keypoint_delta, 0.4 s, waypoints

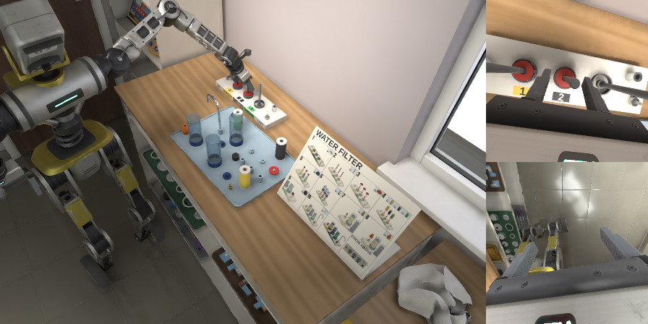R -608 813 582, 0 100 0, -67 0 -74, 110. L 23 1018 1390, 38 89 26, 57 0 -82, 55. Base. Camera 1111, 0 74 67, 100 0 0

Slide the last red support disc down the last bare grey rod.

R500500500 L501416495500500500500500500 B500500500
